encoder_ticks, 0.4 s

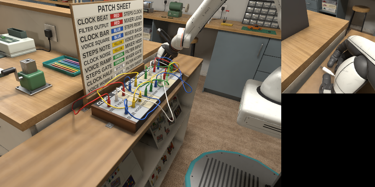R joints 7 28 121 68 -30 17, 687 -140 -2, 51 15 -85, 29 -96 1, 10, tips 25 44 154, 25 89 156, 9 62 105, -14 57 94, -30 56 85. Torso joints 459. Base. Camera 245 830 421, 40 -76 -51, -87 -50 6
2131,2369,3430,2824,1710,2245,10,25,44,154,25,89,156,9,62,105,-14,57,94,-30,56,85,459,0,0,2048

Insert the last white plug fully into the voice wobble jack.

2131,2371,3430,2823,1709,2248,0,25,50,154,26,81,156,9,62,106,-14,57,94,-30,55,85,459,0,0,2048
